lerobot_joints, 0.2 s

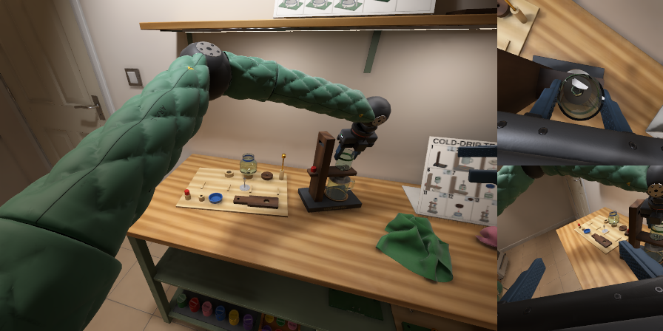R joints 32 51 -1 129 -68 69 -16, 600 -248 400, 23 93 -28, 96 -26 -7, 110. L joints 110 8 -116 76 -88 73 90, 939 -85 209, 33 17 -93, 40 -91 -2, 56. Torso joints 599. Camera 149 24 601, 81 28 -52, 32 -95 -1
{"right_j1.pos": 32.2, "right_j2.pos": 51.1, "right_j3.pos": -1.1, "right_j4.pos": 128.9, "right_j5.pos": -68.5, "right_j6.pos": 68.8, "right_j7.pos": -16.5, "right_grip.pos": 100, "left_j1.pos": 109.7, "left_j2.pos": 8.0, "left_j3.pos": -116.1, "left_j4.pos": 75.9, "left_j5.pos": -87.7, "left_j6.pos": 73.1, "left_j7.pos": 90.0, "left_grip.pos": 50, "t1.pos": 598.8}

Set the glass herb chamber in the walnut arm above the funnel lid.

{"right_j1.pos": 32.2, "right_j2.pos": 51.1, "right_j3.pos": -1.1, "right_j4.pos": 128.9, "right_j5.pos": -68.5, "right_j6.pos": 68.8, "right_j7.pos": -16.5, "right_grip.pos": 100, "left_j1.pos": 109.7, "left_j2.pos": 8.0, "left_j3.pos": -116.2, "left_j4.pos": 76.0, "left_j5.pos": -87.8, "left_j6.pos": 73.1, "left_j7.pos": 90.1, "left_grip.pos": 41, "t1.pos": 598.8}
